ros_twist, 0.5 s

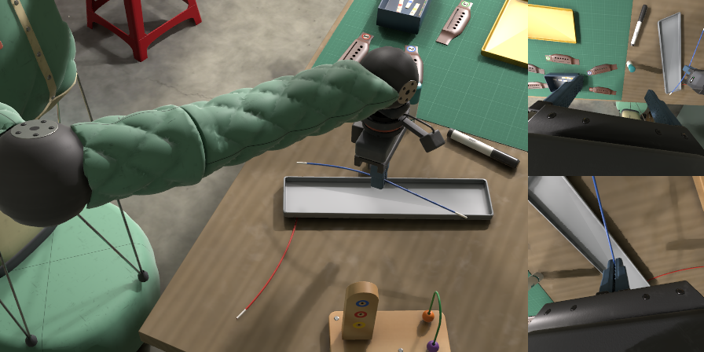R 812 169 936, 6 -4 -100, 14 -99 4, 1. L 777 453 1155, 0 0 -100, 0 -100 0, 110. Camera 1129 -572 1893, -38 52 -77, 82 57 -2

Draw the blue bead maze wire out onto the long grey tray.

right_twist: {linear: {x: 0.005, y: 0.041, z: -0.027}, angular: {x: 0.03, y: 0.13, z: 0.65}}
right_gripper: {position: 0.000}
left_twist: {linear: {x: 0.000, y: 0.000, z: 0.000}, angular: {x: 0.00, y: 0.00, z: 0.00}}
left_gripper: {position: 0.110}
